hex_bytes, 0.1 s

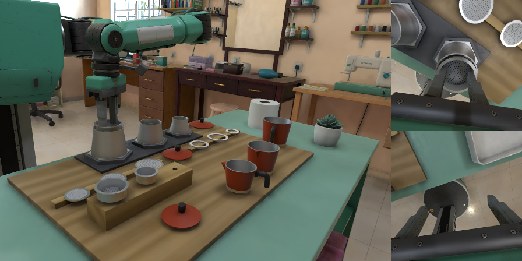R -521 70 497, 0 100 -1, -74 0 -67, 110. L -218 217 707, 0 100 0, -28 0 -96, 39. Base. Camera 337, 2 31 95, 100 -6 0

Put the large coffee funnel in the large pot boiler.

8008008008008008000008017FF8198008008009D0800800800
